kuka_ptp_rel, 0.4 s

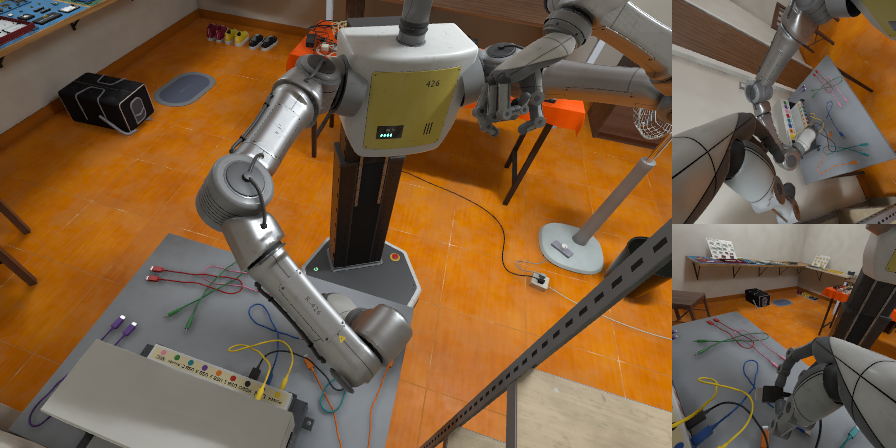R joints 84 50 -104 76 -70 102 48, 536 -310 163, 1 -43 -90, -100 4 -3, 4, tips 17 36 122, 29 64 123, 7 48 68, -11 46 60. L joints 93 54 -30 135 102 -83 0, 442 30 568, 50 0 -86, 13 99 8, 17, tips 16 -27 123, 17 -74 124, 7 -47 80, -11 -43 71. Torso joints 778. Base. Camera 879 -369 923, -63 17 -76, 21 98 4

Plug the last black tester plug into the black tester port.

R: PTP_REL {A1 10.03, A2 2.09, A3 -6.75, A4 6.45, A5 -12.54, A6 -2.42, A7 -24.29}
R: GRIP(0.0)
R: SET_thumb({thumb_x 2.5, thumb_y 0.1, thumb_z -0.3})
R: SET_index({index_x -0.1, index_y -1.4, index_z -0.7})
L: PTP_REL {A1 0.44, A2 -0.06, A3 0.11, A4 -0.51, A5 0.37, A6 -0.22, A7 -0.14}
L: GRIP(17.4)
SET_torso({t1 -3.8})
